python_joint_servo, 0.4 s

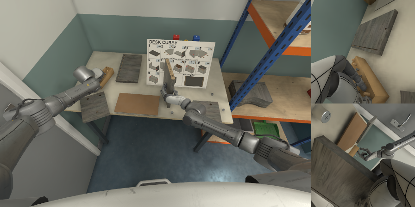R joints 18 34 -52 89 58 16 -111, 677 -128 929, 100 8 -1, -8 100 0, 11, tips 16 34 134, 25 61 135, 11 61 135, -11 61 131. L joints 47 31 -63 48 30 -28 13, 821 323 862, 22 36 -91, -86 51 0, 6, tips 16 -35 134, 17 -67 136, 7 -47 80, -11 -43 71. Torso joints 899. Base. Head -5 56. Camera 126 -6 1585, 56 -5 -83, -9 -100 0
right.servo_j([0.322, 0.591, -0.914, 1.558, 1.006, 0.274, -1.932])
right.gripper.move(0.011)
right.move_thumb(0.016, 0.034, 0.134)
right.move_index(0.025, 0.061, 0.135)
right.move_middle(0.011, 0.061, 0.135)
right.move_ring(-0.011, 0.061, 0.131)
left.servo_j([0.821, 0.539, -1.099, 0.839, 0.518, -0.483, 0.222])
left.gripper.move(0.006)
left.move_thumb(0.016, -0.035, 0.134)
left.move_index(0.017, -0.067, 0.136)
left.move_middle(0.007, -0.047, 0.080)
left.move_ring(-0.011, -0.043, 0.071)
torso.move(0.899)
base.move(0.000, 0.000, 0.000)
head.move(-0.089, 0.976)

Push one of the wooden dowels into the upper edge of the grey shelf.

right.servo_j([0.321, 0.592, -0.915, 1.556, 1.006, 0.274, -1.932])
right.gripper.move(0.001)
right.move_thumb(0.024, 0.090, 0.097)
right.move_index(0.018, 0.027, 0.115)
right.move_middle(0.006, 0.045, 0.126)
right.move_ring(-0.011, 0.053, 0.128)
left.servo_j([0.823, 0.536, -1.102, 0.833, 0.524, -0.482, 0.218])
left.gripper.move(0.003)
left.move_thumb(0.016, -0.039, 0.134)
left.move_index(0.017, -0.064, 0.136)
left.move_middle(0.007, -0.047, 0.081)
